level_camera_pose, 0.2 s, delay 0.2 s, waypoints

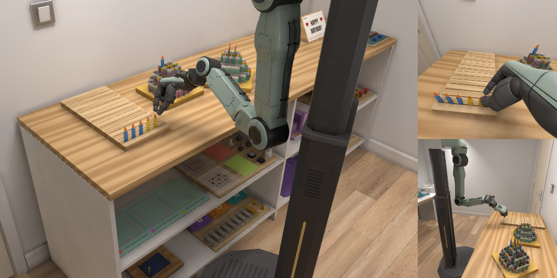R -152 813 1395, -43 87 -26, -54 -1 84, 0, tips 20 43 149, 21 69 151, 8 52 89, -13 48 80. Base. Camera 914, 2 56 83, 100 -4 0
R462703599457587474446499584000t500500500i500500500m500500500r500500500 B500500500

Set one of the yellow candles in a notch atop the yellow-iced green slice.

R460708597457587474446499584001i501499500
